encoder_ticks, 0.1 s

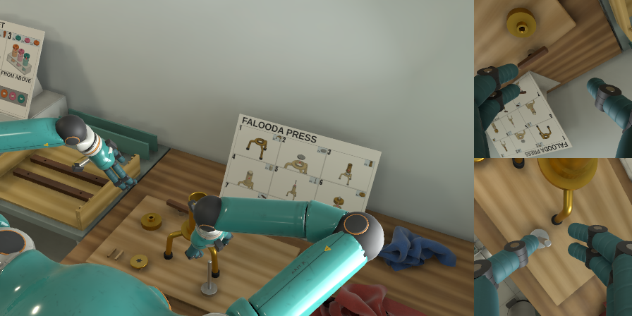R joints 116 59 -82 135 79 -71 135, 392 -39 167, 40 22 -89, 83 -51 25, 30, tips 0 -24 146, 12 23 146, -12 23 147. L joints 93 95 -67 122 -93 58 99, 510 276 204, 54 -20 -81, 64 73 25, 70, tips 0 44 145, 12 -43 147, -12 -43 147. Torso joints 460. Base. Camera -485 -483 1160, 74 32 -59, 43 -90 4
3367,2722,1119,3585,2943,1245,3581,30,0,-24,146,12,23,146,-12,23,147,3105,3132,1280,3432,988,2713,3174,70,0,44,145,12,-43,147,-12,-43,147,460,0,0,2048

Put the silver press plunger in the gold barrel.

3365,2720,1118,3585,2941,1245,3583,30,0,-24,146,12,24,146,-12,23,147,3105,3132,1280,3432,988,2713,3174,70,0,44,145,12,-43,146,-12,-43,146,460,0,0,2048
